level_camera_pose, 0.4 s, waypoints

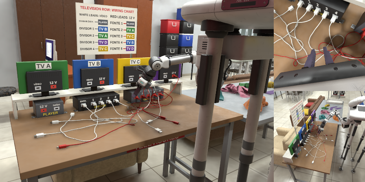R -2 346 1269, -49 86 15, 28 -1 96, 27. Base. Camera 467, 1 25 97, 100 -3 0
R500587567451586515528499596027 B500500500

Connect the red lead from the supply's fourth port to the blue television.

R509588564453586483463498593027
